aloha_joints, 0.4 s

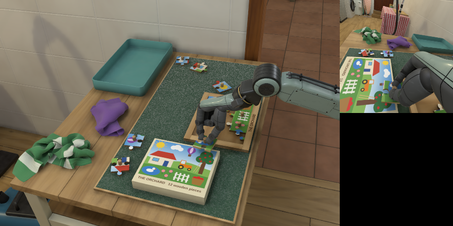R joints -42 -10 117 -7 -67 43, 414 321 928, -5 36 -93, 99 13 0, 0, tips 19 42 148, 22 68 150, 8 54 76, -13 52 67. Torso joints 760. Camera -191 860 1674, 64 -44 -62, -60 -80 -6
[-0.736, -0.169, 2.050, -0.114, -1.162, 0.742, 0.00, 0.019, 0.042, 0.148, 0.022, 0.068, 0.150, 0.008, 0.054, 0.076, -0.013, 0.052, 0.067, 0.760]

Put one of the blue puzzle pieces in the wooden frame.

[-0.852, -0.201, 2.073, -0.499, -1.331, 1.318, 0.00, 0.020, 0.051, 0.146, 0.023, 0.060, 0.147, 0.008, 0.054, 0.076, -0.013, 0.052, 0.067, 0.760]
